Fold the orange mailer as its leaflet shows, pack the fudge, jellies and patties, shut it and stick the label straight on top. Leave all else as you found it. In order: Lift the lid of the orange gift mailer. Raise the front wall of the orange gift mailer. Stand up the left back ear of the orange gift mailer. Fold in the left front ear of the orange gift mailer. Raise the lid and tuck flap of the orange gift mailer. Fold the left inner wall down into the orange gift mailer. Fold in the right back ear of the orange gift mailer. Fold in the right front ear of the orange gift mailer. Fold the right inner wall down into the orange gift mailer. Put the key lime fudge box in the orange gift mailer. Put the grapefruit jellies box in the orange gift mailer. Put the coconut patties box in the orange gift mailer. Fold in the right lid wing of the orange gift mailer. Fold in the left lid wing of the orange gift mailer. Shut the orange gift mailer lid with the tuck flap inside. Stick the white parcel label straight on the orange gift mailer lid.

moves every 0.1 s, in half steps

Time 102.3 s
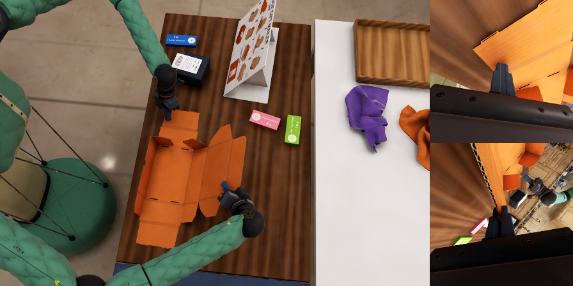C566 R514831359466555576423437511002e418783262 L456869442497594466563476426000e390786563

L499490501497500500500
L507462513484500501500
R493494499500500497500 L517434528470500504500
R475482497497498486500 L520432540462500504500
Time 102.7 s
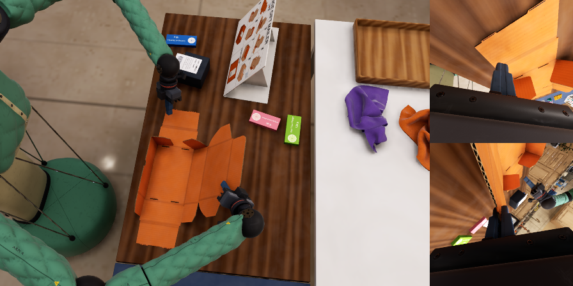C566 R513831359467556576422439511002e418783262 L458860446495588453564466431000e385782567

R455470494497498475500 L517448545460500506500
R445464493496498467500 L517464551460500506500
R445464493494496469500e465478448 L517478551463500503500
R443466494494496469500 L511488534476500501500
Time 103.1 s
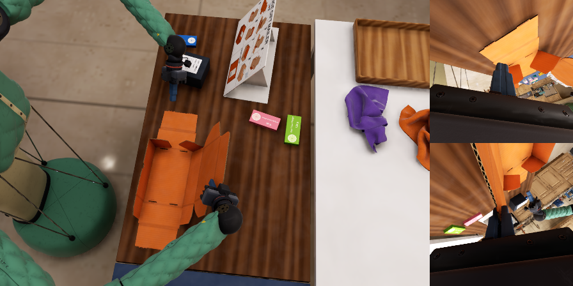C566 R502823358481565574409459512002e409779248 L462854457493572431565451442000e375776573

R443472494496496470500 L503496511
R442476493497498469500
R438480491497498469500
R435480491497496469500
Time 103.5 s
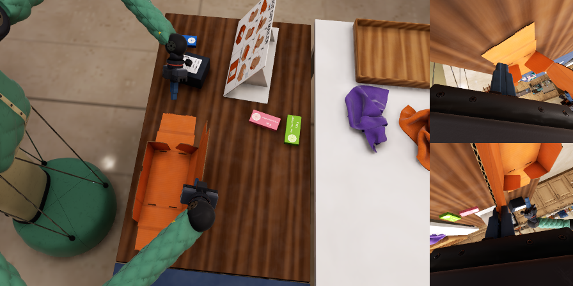C566 R490819357496569572402482512002e398776235 L462854457492571430565450443000e374776574

R439480493497496472500
R460482480506498480500
R482484467516500493500
R493486459521500499500
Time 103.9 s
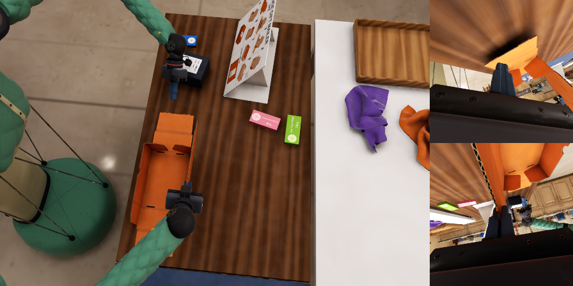C566 R483816352503565576401493510002e387776227 L462854457493571430565450443000e374777574

R496488462518500499500
R496492476511500497500
hold
hold
